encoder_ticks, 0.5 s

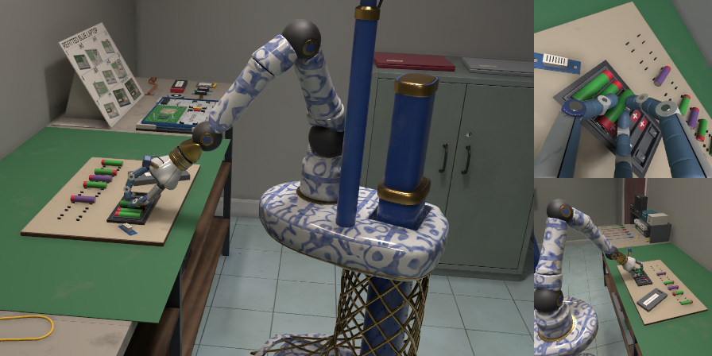R joints -87 26 -34 123 32 -10 71, 415 421 45, 61 41 -67, 66 -73 15, 16, tips 0 -17 147, 10 6 145, -16 10 147. Torso joints 503. Base. Camera -513 1597 712, 40 -84 -37, -89 -45 5
1061,2343,1661,3449,2414,1930,2861,16,0,-17,147,10,6,145,-16,10,147,503,0,0,2048

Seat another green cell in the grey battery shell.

1058,2345,1659,3448,2416,1931,2860,24,0,-22,146,14,9,145,-20,11,147,503,0,0,2048
